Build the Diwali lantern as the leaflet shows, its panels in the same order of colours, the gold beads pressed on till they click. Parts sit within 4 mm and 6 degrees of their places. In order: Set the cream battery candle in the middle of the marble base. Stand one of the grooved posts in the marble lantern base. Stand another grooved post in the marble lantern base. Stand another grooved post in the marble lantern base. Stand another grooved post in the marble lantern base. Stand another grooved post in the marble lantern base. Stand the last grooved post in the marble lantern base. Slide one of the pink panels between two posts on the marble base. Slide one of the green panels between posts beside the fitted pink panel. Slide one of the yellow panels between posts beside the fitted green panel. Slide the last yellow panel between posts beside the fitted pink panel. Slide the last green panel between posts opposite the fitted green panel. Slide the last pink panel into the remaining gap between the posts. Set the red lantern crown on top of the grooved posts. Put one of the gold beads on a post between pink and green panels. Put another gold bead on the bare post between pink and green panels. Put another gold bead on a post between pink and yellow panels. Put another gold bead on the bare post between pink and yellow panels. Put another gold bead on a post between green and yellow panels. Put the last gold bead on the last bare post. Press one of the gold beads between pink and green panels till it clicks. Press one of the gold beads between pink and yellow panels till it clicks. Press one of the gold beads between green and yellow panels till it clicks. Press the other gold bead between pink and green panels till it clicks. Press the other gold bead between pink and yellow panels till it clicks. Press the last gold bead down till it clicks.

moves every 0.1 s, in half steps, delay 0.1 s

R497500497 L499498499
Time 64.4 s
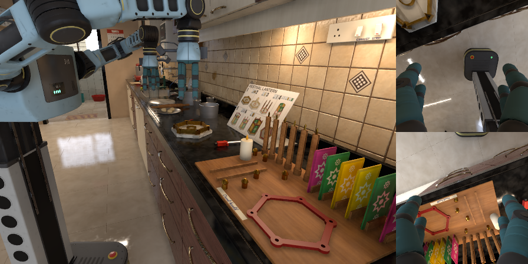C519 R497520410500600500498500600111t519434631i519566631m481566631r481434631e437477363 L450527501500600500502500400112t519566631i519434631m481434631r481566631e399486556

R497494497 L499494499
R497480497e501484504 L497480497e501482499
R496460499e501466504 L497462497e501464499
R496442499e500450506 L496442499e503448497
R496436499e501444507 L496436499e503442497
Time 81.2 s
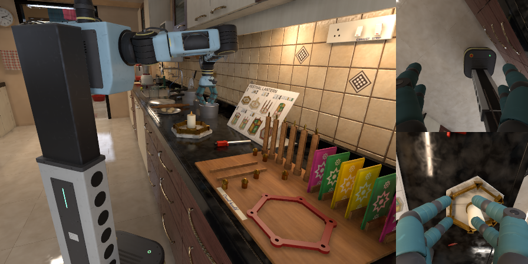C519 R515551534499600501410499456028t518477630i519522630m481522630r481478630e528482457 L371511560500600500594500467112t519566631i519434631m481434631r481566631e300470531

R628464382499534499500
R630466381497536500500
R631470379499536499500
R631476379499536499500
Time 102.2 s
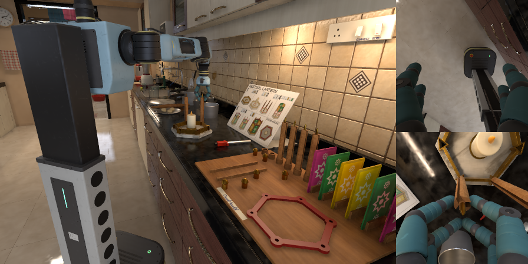C519 R510554577498600501401498511018t519483630i519518631m481507627r481494627e504488500 L370511560500600500594500467112t519566631i519434631m481434631r481566631e300470531

Rr500497500
hold
Rm500507502r500493502
Ri500501500m500509503r500491503
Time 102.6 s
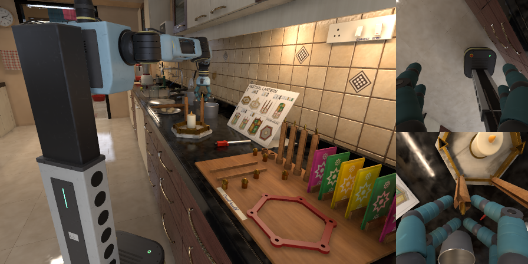C519 R510555577498600501401498511023t518480630i519520631m481509627r481491627e504488500 L370511560500600500594500467112t519566631i519434631m481434631r481566631e300470531

R501486496t500495500i500505500m500513503r500487503
R501464496m500510502r500489502
R502434493m500507501
R506400486t500499501m500504501r500496501
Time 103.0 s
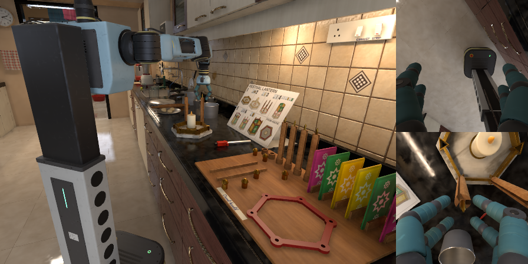C519 R510552577498600501401498511031t518476630i519524631m481522630r481478630e504487500 L370511560500600500594500467112t519566631i519434631m481434631r481566631e300470531

R521396461
R548416420
R572446384
R588468360m500501500
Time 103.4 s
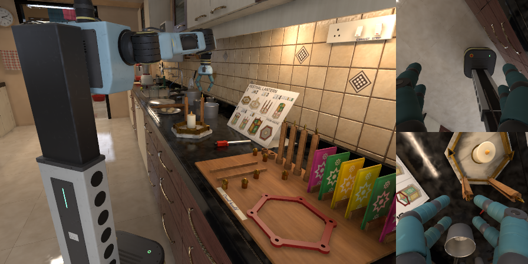C519 R514538570498600501401498511033t518475631i519525631m481524631r481475631e509480495 L370511560500600500594499467112t519566631i519434631m481434631r481566631e300470531

R593478349
R593484346e566496358
R593486346499502499500
R591490346
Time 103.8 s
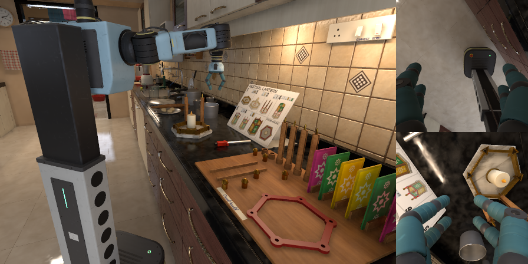C519 R529534548498600502401498511033t518475631i519525631m481525631r481475631e523478473 L371511560500600500594500467112t519566631i519434631m481434631r481566631e300470531

R591494346
R592500345
R593504346
R593508346497502500500
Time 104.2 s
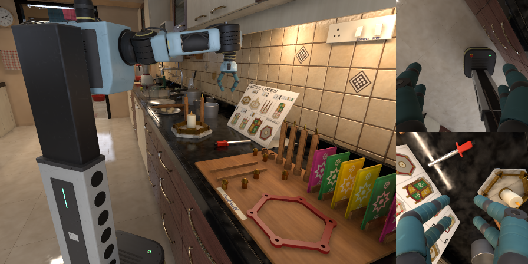C519 R543533525499600502401499512033t518475631i519525631m481525631r481475631e528481451 L370511560500600500594500467112t519566631i519434631m481434631r481566631e300470531

R593512346
R593516346
R593520346
R593524346497500497500
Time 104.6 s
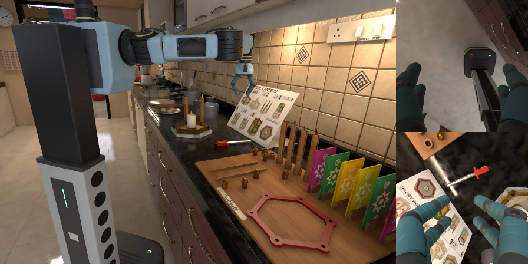C519 R558535502499600502401498513033t518475631i519525631m481525631r481475631e527487433 L371511560500600500594500467112t519566631i519434631m481434631r481566631e301470531

R592528348e474536430
R593530349497502497500
R592534348
R592534348
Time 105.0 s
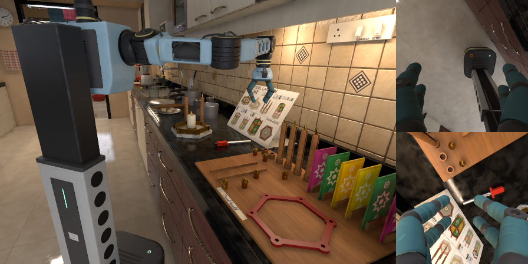C519 R572539480499600502401499513033t518475631i519525631m481525631r481475631e524492421 L371511560500600500594500467112t519566631i519434631m481434631r481566631e301470531

R586532356
R576528371
R557522401
R534512437
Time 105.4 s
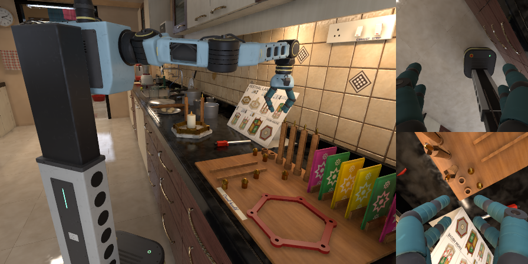C519 R585544459499600501401499514033t518475631i519525631m481525631r481475631e521494417 L371511560500600500594500467112t519566631i519434631m481434631r481566631e301470531

hold
R504500487
hold
hold
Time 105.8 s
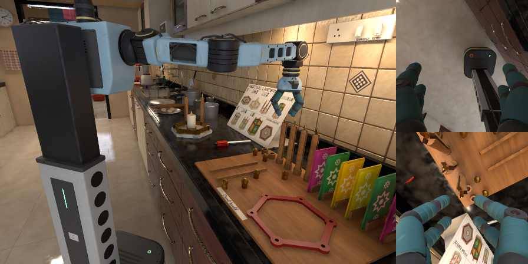C519 R588545453500600501401500514033t518475631i519525631m481525631r481475631e521494416 L371511560500600500594500467112t519566631i519434631m481434631r481566631e301470531

hold
R499518499499498499500e499510501
R497536500497498497500
R497550500
R499552499
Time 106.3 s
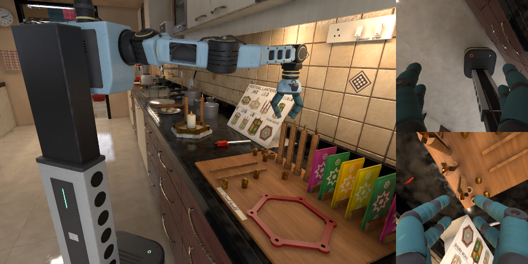C519 R589548453500600500401501513033t518475631i519525631m481525631r481475631e521495416 L371511560500600500594500467112t519566631i519434631m481434631r481566631e301469531

R499548499
R497538497
R499524499
hold
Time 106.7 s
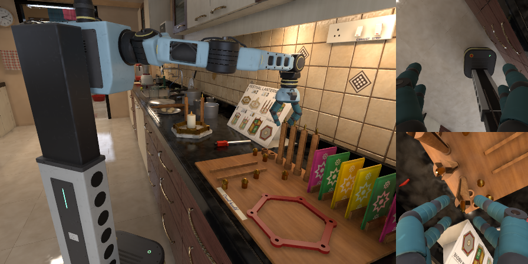C519 R589556453501600499401501513033t518475631i519525631m481525631r481475631e521495417 L371511560500600500594500467112t519566631i519434631m481434631r481566631e301469531

hold
R496500499t500507500i500495500m500494500r500506500
Rt500505500i500496500m500495500r500504500
Rt500506498i500492498m500492498r500508498
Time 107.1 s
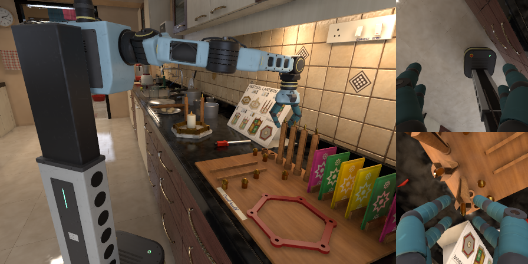C519 R589557453501600499401501513031t518477631i519524631m481524631r481476631e521495417 L371511560500600500594500467112t519566631i519434631m481434631r481566631e301469531

Rt500505500i500496500m500496500r500504500
Rt500505500i500496500m500496500r500504500
Rt500499501i500502501m500497501r500503501
Rm500496501r500504501
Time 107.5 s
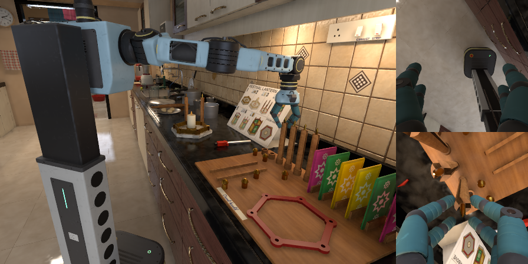C519 R589557453501600499401501513019t518484631i519519631m481517631r481483631e521495416 L371511560500600500594500467112t519566631i519434631m481434631r481566631e301469531

Rt500503499i500497499m500498499r500502499
Rt500510497i500487496m500490496r500510496
Rt500516494i500479492m500482492r500518492
Rt500516493i500477490m500482491r500518491
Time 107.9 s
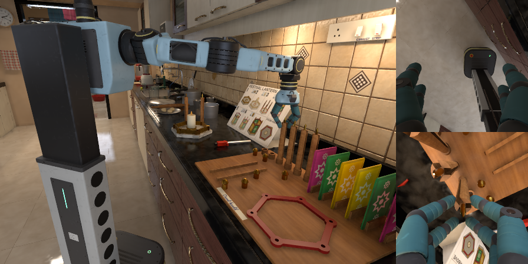C519 R589557453501600499401501513016t518485631i519518631m481510629r481490629e521496416 L371511560500600500594500467112t519566631i519434631m481434631r481566631e301469531

Ri500477490r500513493
Rt500515494
Rr500511494
Ri500476490
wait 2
R497478500
R496458501
R490430507
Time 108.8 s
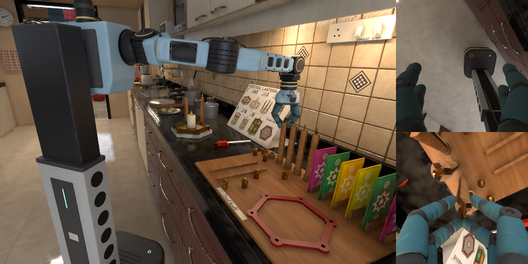C519 R589556453501600499401501513015t518486631i519518631m481506627r481494627e521495416 L371511560500600500594500467112t519566631i519434631m481434631r481566631e301469531

R477416517
R445428544e492506486
R411454575e489514483
R386478598
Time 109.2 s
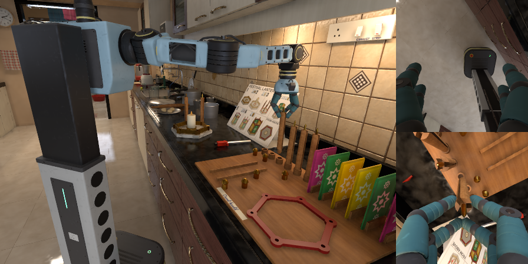C519 R586546456501600500401501513015t518486631i519518631m481506627r481494627e521495415 L371511560500600500594500467112t519566631i519434631m481434631r481566631e301469531

R373492611
R366498615
R363502618501502501500
R363502618e516490529
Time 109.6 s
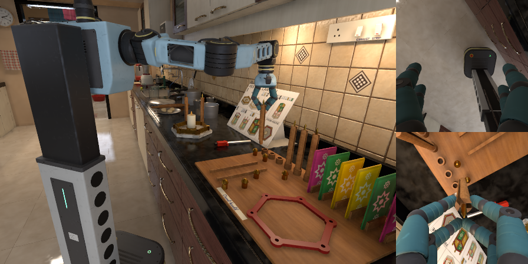C519 R569543472502600499401502513015t518486631i519518631m481506627r481494627e519496413 L371511560500600500594500467112t519566631i519434631m481434631r481566631e301469531

R363502618e522486540
R363502618e527480554
R362502616
R362502616501502504500
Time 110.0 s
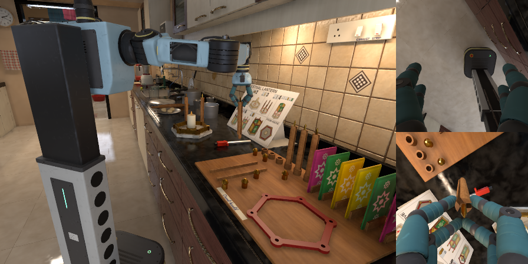C519 R549544490503600499401503514015t518486631i519518631m481506627r481494627e522494418 L371511560500600500594500467112t519566631i519434631m481434631r481566631e301470531

R362502616
R362504616
R363504618
R363504618e510452637
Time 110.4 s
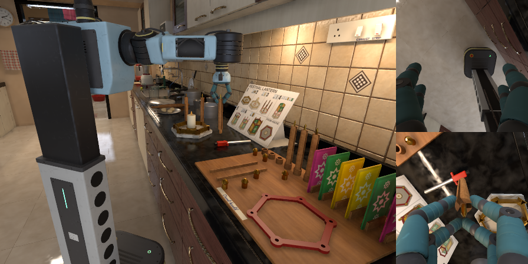C519 R529544508502600499401502515015t518486631i519518631m481506627r481494627e527488432 L371511560500600500594500467112t519566631i519434631m481434631r481566631e301470531

R363502618501502501500e499452646
R363502615e484452651
R363502615
R363502615
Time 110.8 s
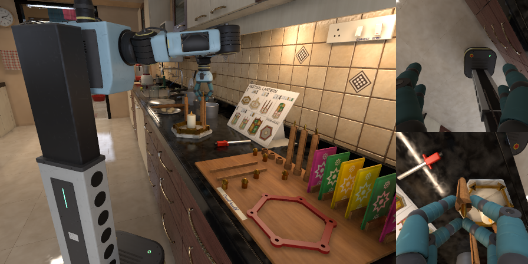C519 R509544527502600499401502515015t518486631i519518631m481506627r481494627e528481454 L371511560500600500594500467112t519566631i519434631m481434631r481566631e301470531

R363502618
R363502618
R366504615503502503500
R378502604
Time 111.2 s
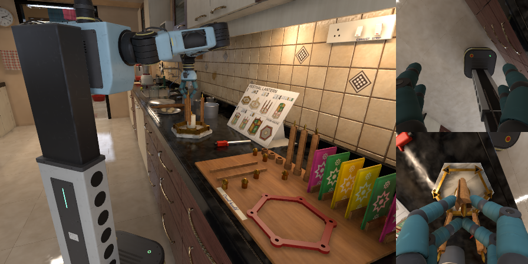C519 R489545545502600498401502516015t518486631i519518631m481506627r481494627e521477478 L370511560500600500594500467112t519566631i519434631m481434631r481566631e301470531

R395502587e419498600
R428502558
R460500530
R483500511
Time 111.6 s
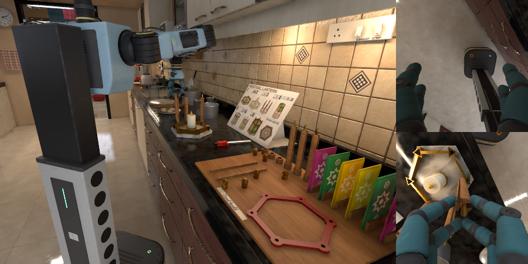C519 R473545558501600499401502516015t518486631i519518631m481506627r481494627e509476494 L370511560500600500594500467112t519566631i519434631m481434631r481566631e300470531

hold
hold
hold
hold
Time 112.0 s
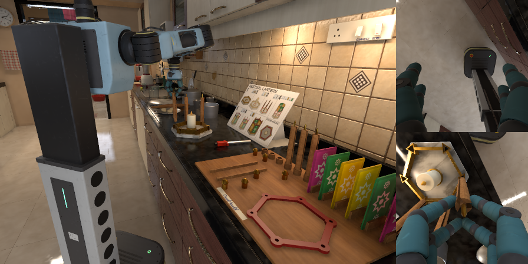C519 R470545561501600500401501517015t518486631i519518631m481506627r481494627e507476496 L370511560500600500594500467112t519566631i519434631m481434631r481566631e300470531

hold
R503500497
R504500496
hold
hold
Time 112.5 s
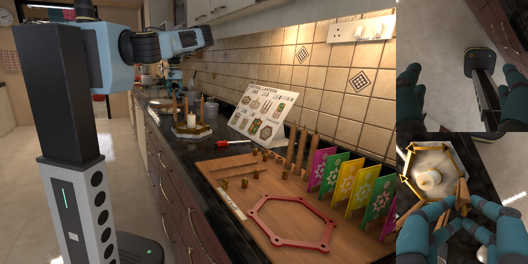C519 R470545561501600500401501517015t518486631i519518631m481506627r481494627e507476496 L370511560500600500594500467112t519566631i519434631m481434631r481566631e300470531

hold
hold
R502510493500506503500
R502522490501512504500
R502532490501512504500
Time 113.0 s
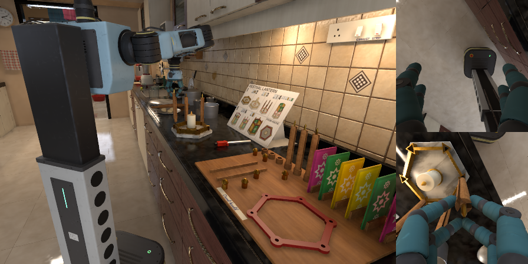C519 R470546561500600500402500518015t518486631i519518631m481506627r481494627e507477496 L370511560500600500594500467112t519566631i519434631m481434631r481566631e300470531

R502536493t500514495i500476489
R501538496
R500536497
R500528497
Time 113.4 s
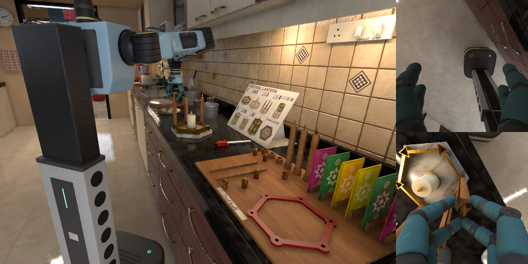C519 R470552560499600500402499522015t518486631i519518631m481506627r481494627e508479495 L370511560500600500594500467112t519566631i519434631m481434631r481566631e300470531

hold
hold
hold
Rt500511496i500482492m500492496r500509496
Rt500504499i500494498m500497499r500503499
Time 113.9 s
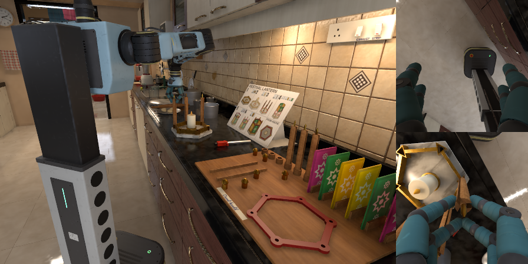C519 R470554560499600500403499522015t518486631i519518631m481506627r481494627e508480496 L370511560500600500594500467112t519566631i519434631m481434631r481566631e300470531

Rt500499500i500501500m500501500r500499500
Rt500497500i500503500m500503500r500497500
Rt500495500i500504500m500505500r500495500
Rt500494500i500505500m500509502r500491502
Rt500496500i500502500m500510503r500490503
Ri500499500m500508503r500491503
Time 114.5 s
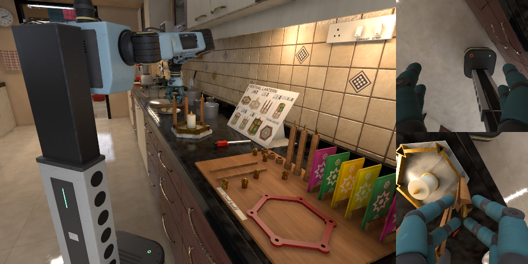C519 R470555560499600500402499522025t518481631i519522631m481511628r481489628e508481496 L370511560500600500594500467112t519566631i519434631m481434631r481566631e300470531

R500494497t500496500i500502500m500510502r500490502
R500476497i500502500
R501450496
R506416494m500503500r500497500
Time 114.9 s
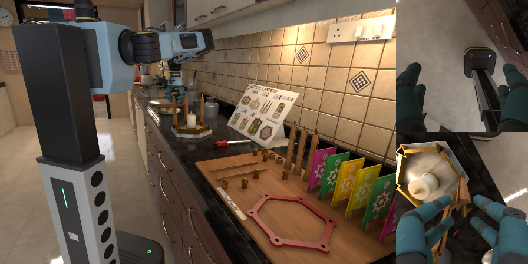C519 R470554560499600500402499522031t518476631i519524631m481522631r481478631e508480495 L370511560500600500594500467112t519566631i519434631m481434631r481566631e300470531

R516394485
R545404454
R579432421
R607458395
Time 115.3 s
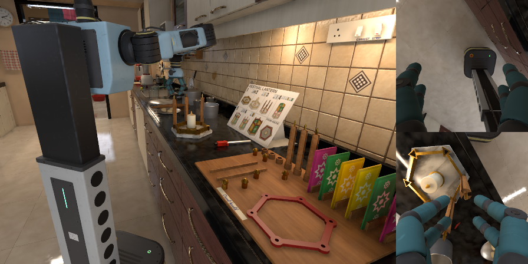C519 R472540558499600501402499522033t518475631i519525631m481525631r481475631e511475492 L370511560500600500594500467112t519566631i519434631m481434631r481566631e300470531

R620474382499498501500
R625482376
R624486375499498499500
R624488375497498497500
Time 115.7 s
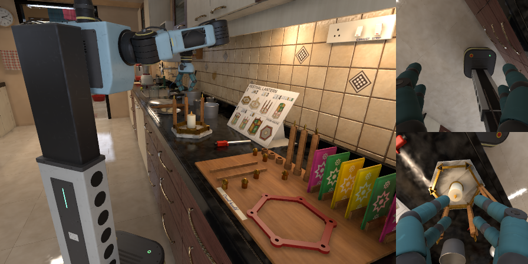C519 R489535542498600501402498522033t518475631i519525631m481525631r481475631e523475472 L370511560500600500594500467112t519566631i519434631m481434631r481566631e300470531

R624490375
R624492375499498499500
R625494374497498500500
R625496374
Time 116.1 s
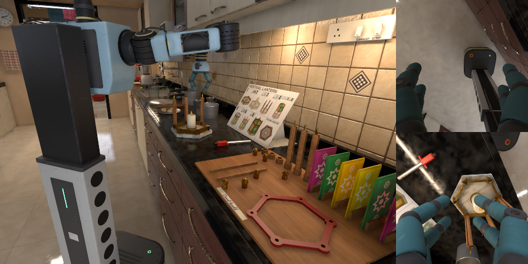C519 R509533524499600501402499521033t518475631i519525631m481525631r481475631e528481449 L370511560500600500594500467112t519566631i519434631m481434631r481566631e300470531

R625500374497498497500
R625504374497498497500
R625506374e468552403
R624510372497498497500e466550416
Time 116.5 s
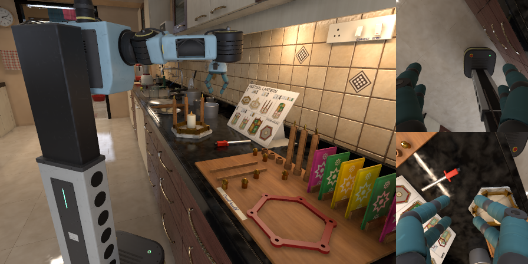C519 R526532507499600501402499520033t518475631i519525631m481525631r481475631e526488429 L371511560500600500594500467112t519566631i519434631m481434631r481566631e301470531

R624514375e465550426
R624520375499498499500
R624524375
R623526374497498497500
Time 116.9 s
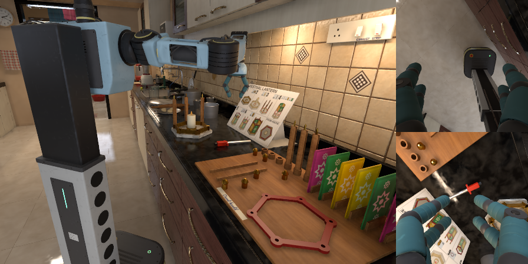C519 R547534487499600501402499519033t518475631i519525631m481525631r481475631e521496416 L371511560500600500594500467112t519566631i519434631m481434631r481566631e301470531

R623526374497498497500e482514473
R623526374497496497500e488512484
R624528375
R624528375
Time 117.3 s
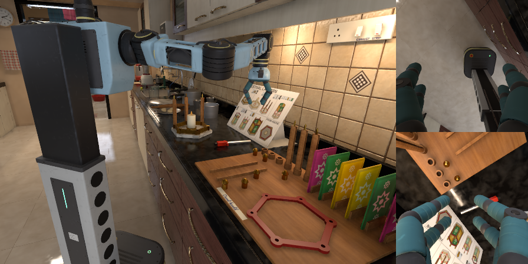C519 R566538468499600501402499517033t518475631i519525631m481525631r481475631e518499411 L371511560500600500594500467112t519566631i519434631m481434631r481566631e301470531

R620528376
R608524387
R591520404499498496500
R561512433
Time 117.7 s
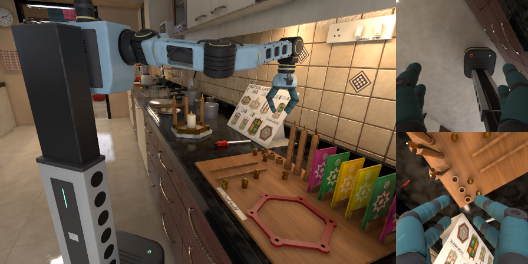C519 R585542450498600501401498516033t518475631i519525631m481525631r481475631e519497413 L371511560500600500594500467112t519566631i519434631m481434631r481566631e301469531

R535506461
hold
R504498493497500497500
hold
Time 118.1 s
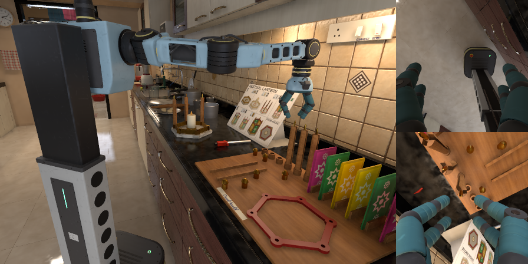C519 R593544442500600501401499515033t518475631i519525631m481525631r481475631e521495416 L371511560500600500594500467112t519566631i519434631m481434631r481566631e301469531

hold
R497520500499498499500e500510500
R496540501499494499500
R496554501
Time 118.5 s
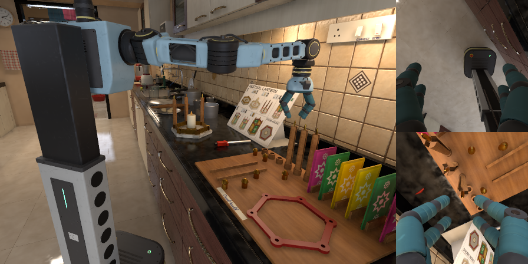C519 R593544442500600500401500515033t518475631i519525631m481525631r481475631e521495416 L371511560500600500594500467112t519566631i519434631m481434631r481566631e301469531

R497556500
R499550499
R499542499
R497526497
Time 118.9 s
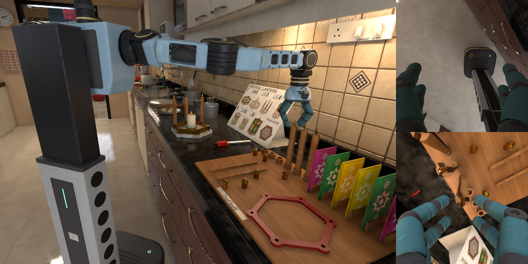C519 R593553442500600499401501513033t518475631i519525631m481525631r481475631e521496416 L371511560500600500594500467112t519566631i519434631m481434631r481566631e301470531

R496514499
hold
Rt500506500i500494500m500494500r500506500
Rt500512500i500488500m500488500r500512500
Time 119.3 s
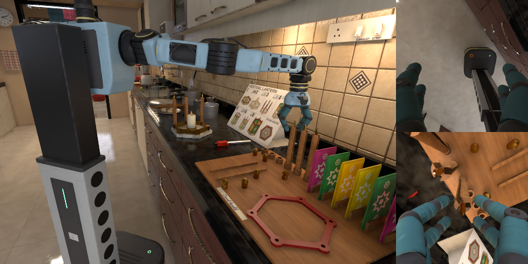C519 R593557442501600499401501513033t518475631i519525631m481525631r481475631e521496416 L371511560500600500594500467112t519566631i519434631m481434631r481566631e301470531

Rt500502500i500498500m500498500r500502500
Rt500506498i500490497m500490497r500510497
Rt500511495i500482493m500483493r500517493
Rt500516494i500476490m500477490r500523490
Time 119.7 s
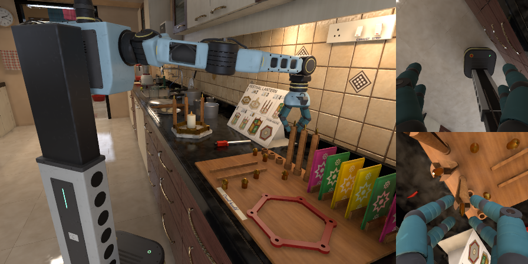C519 R593557442501600499401501513020t518482631i519518631m481518631r481482631e521496416 L371511560500600500594500467112t519566631i519434631m481434631r481566631e301470531

Rm500484493
Ri500479491r500510496
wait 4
R496496499
R494496500
hold
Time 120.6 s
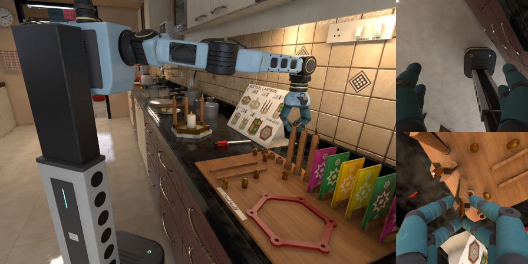C519 R593557442501600499401501513015t518484630i519516630m481506627r481494627e521496416 L371511560500600500594500467112t519566631i519434631m481434631r481566631e301470531

hold
hold
R497478500
R496456501
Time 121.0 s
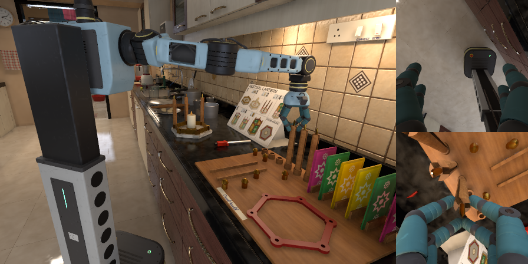C519 R593557442501600499401501513015t518484630i519516630m481506627r481494627e521496415 L371511560500600500594500467112t519566631i519434631m481434631r481566631e301470531

R486428508500496500500
R467414521500494500500e490504484
R431430544500484500500e478520468
R394456569500474500500
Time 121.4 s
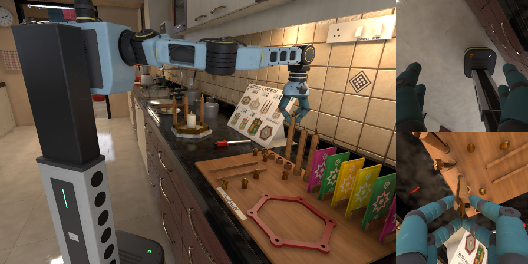C519 R590547444501600499401501511015t518484630i519516630m481506627r481494627e520496414 L371511560500600500594500467112t519566631i519434631m481434631r481566631e301470531

R365480588500468500500
R350492598500464500500e470524463
R342498602500462503500e476518473
R342502605500460503500e488512487
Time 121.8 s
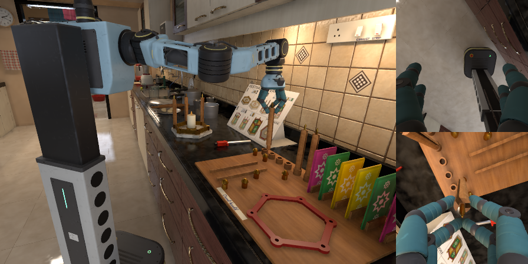C519 R571543457502600499400502495015t518484630i519516630m481506627r481494627e515500407 L371511560500600500594500467112t519566631i519434631m481434631r481566631e301469531

R347502609501460504500e501502501
R352502615501460504500e517492520
R358502623501462504500e533482543
R366502632500462503500e547470563
